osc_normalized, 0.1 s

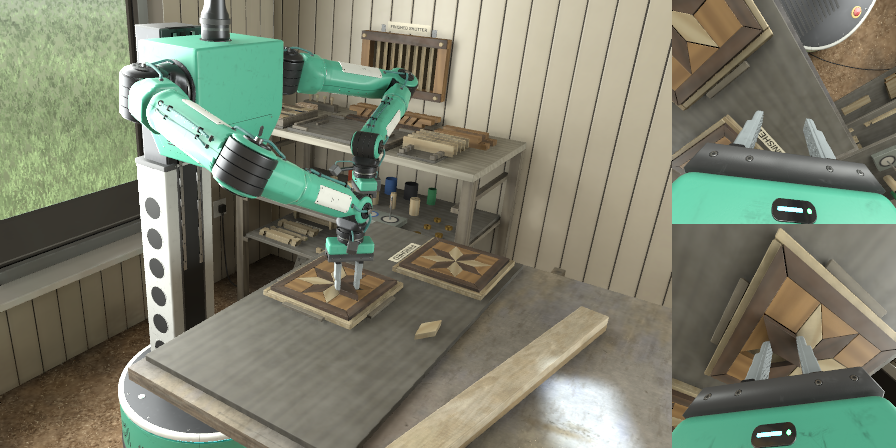R 498 -14 781, -1 0 -100, -71 -71 0, 37. L 375 246 852, 0 0 -100, -71 71 0, 60. Base. Camera 1193 -1166 1511, -50 78 -39, 83 56 5

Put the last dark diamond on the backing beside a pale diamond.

[-0.001, 0.002, -0.015, 0.000, 0.000, 0.000, 0.43, 0.000, 0.000, 0.000, 0.000, 0.000, 0.000, -0.10, 0.000, 0.000, 0.000]
